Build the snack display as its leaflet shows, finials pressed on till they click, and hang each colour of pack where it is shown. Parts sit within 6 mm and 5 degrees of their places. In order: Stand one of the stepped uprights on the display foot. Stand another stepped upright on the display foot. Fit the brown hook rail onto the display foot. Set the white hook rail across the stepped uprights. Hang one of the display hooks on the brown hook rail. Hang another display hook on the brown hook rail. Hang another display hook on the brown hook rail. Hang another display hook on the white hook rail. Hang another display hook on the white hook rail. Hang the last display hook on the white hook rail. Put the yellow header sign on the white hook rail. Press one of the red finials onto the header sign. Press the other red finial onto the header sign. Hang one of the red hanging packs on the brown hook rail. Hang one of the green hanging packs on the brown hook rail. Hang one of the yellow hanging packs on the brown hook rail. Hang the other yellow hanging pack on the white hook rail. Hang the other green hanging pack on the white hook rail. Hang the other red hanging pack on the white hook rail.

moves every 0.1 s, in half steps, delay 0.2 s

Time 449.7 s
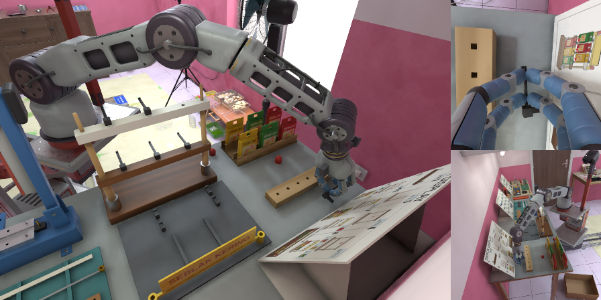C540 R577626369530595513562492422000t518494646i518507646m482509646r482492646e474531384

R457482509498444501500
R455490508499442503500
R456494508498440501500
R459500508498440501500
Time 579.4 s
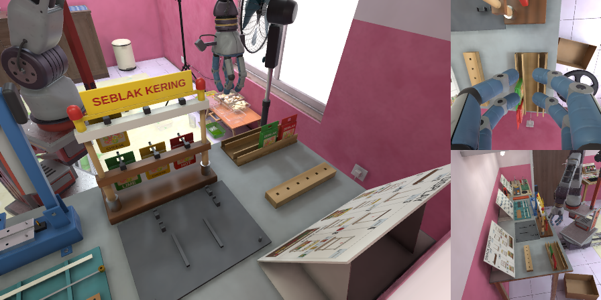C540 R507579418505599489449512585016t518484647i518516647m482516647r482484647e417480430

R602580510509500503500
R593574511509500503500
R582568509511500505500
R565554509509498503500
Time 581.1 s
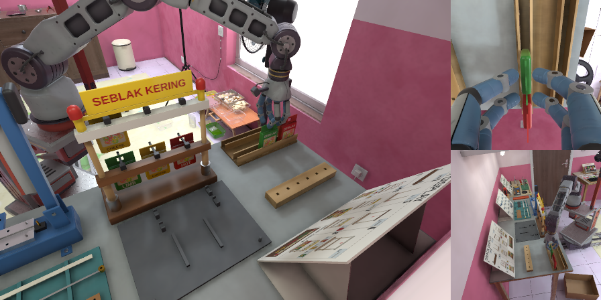C540 R537608422499600501448499586016t518484647i518516647m482516647r482484647e448515428

R500500500
Rt500502500i500498500m500497500r500503500
Rt500505500i500495500m500494500r500506500
Rt500505500i500495500
Rt500505500i500495500m500494500r500506500
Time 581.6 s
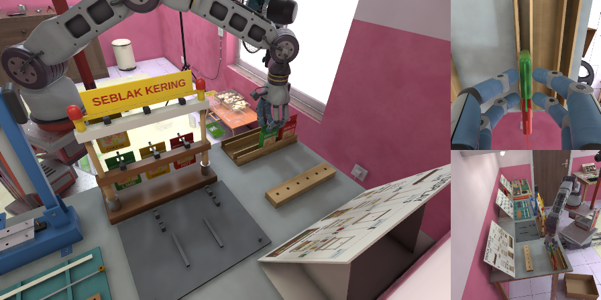C540 R537610422499600501448499586014t518485647i518515647m482515647r482485647e448516428

Rt500505500i500494500m500494500r500506500
Rt500505500i500494500m500494500r500506500
Rt500505500i500494500
Rt500502498i500496497m500495497r500505497
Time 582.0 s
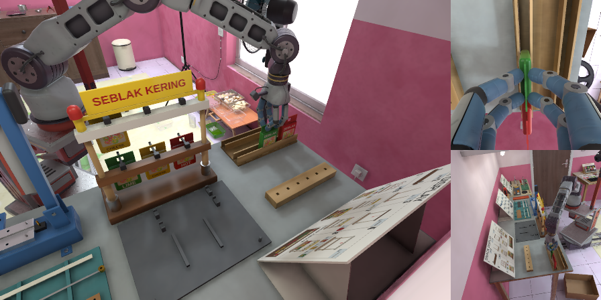C540 R537610422499600501448499586001t518492647i518509647m482508647r482492647e448515428

Rt500505497i500491495m500490495r500510495
Rt500509495i500487493m500485492r500515492
Rm500486493r500514493
Rt500508496
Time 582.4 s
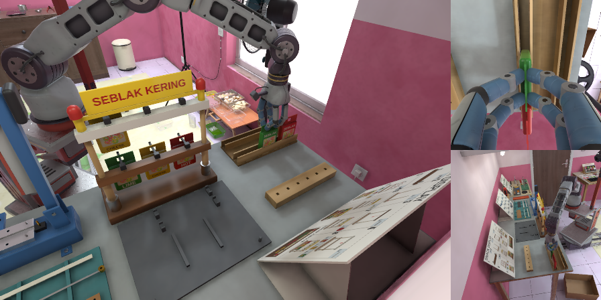C540 R537610422499600501448499586000t518493646i518507646m482507647r482493647e448516428

R500490500
R499470498
R491450497499498498500
R478436496
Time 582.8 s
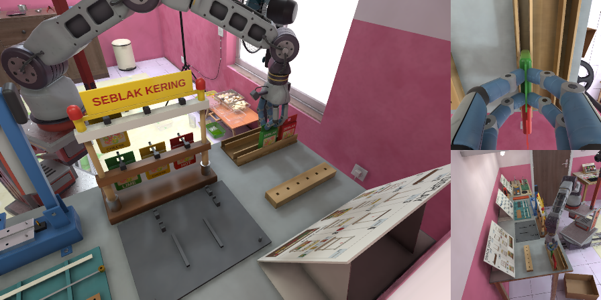C540 R537607422499600501448499586000t518494646i518507646m482507647r482493647e448515428

R456430496496500498500
R433426495493502497500
R411428494492502496500
R394434496492500496500
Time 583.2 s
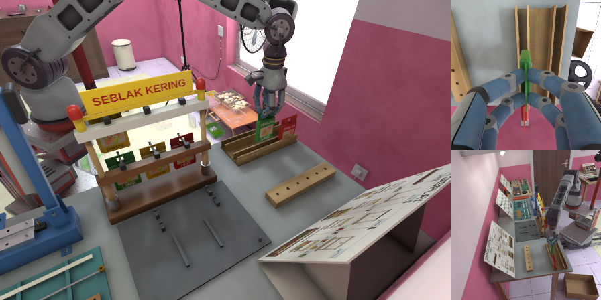C540 R529594421501600498448502586000t518494646i518507646m482507647r482493646e439501428

R384440495493500497500
R381444493493500497500
R380446486492502496500
R380448481492502496500
